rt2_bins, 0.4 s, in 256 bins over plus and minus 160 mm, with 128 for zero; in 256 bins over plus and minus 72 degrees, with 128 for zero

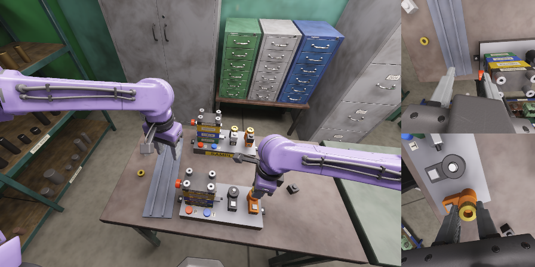R 376 -161 131, -1 0 -100, 98 -20 -1, 29. L 428 131 240, 0 -1 -100, -30 -95 1, 46. Base. Camera 129 6 669, 67 5 -74, 8 -100 0

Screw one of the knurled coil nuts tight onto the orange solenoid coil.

0 128 128 128 128 128 128 255 140 176 89 128 128 157 130 128 128 128
